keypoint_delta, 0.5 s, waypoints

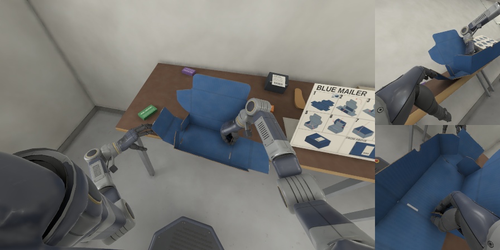R 211 640 402, 26 96 -13, -91 29 30, 0, tips 19 38 123, 20 50 124, 6 48 124, -12 44 119, -27 49 109. L -189 637 412, 70 61 37, -43 77 -47, 96, tips 15 12 123, 20 -102 125, 4 -106 125, -16 -112 120, -28 -104 102. Base. Camera 1438, 0 78 62, 100 0 0

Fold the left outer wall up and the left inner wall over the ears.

R502517501502497490502498489t501536481i498483491m499493496r500500500l499500500 L554446490524488462509496486t500500501i502494498m500499500r503505502l500501500 B500500501
